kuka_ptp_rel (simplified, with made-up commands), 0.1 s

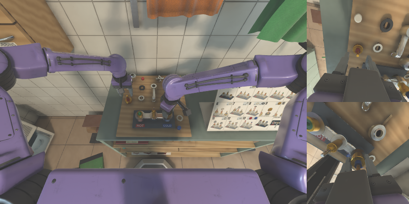R joints 119 30 57 120 -55 -74 50, 395 -77 100, 0 0 -100, 77 -64 0, 42. L joints 122 28 43 97 -42 -70 68, 520 158 100, 0 0 -100, 0 -100 0, 52. Torso joints 686. Base. Head 0 57. Camera 120 0 629, 54 0 -84, 0 -100 0

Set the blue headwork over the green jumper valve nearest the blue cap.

R: PTP_REL {A1 -0.03, A2 -0.01, A3 -0.04, A4 0.03, A5 -0.08, A6 0.07, A7 0.03}
R: GRIP(27.7)
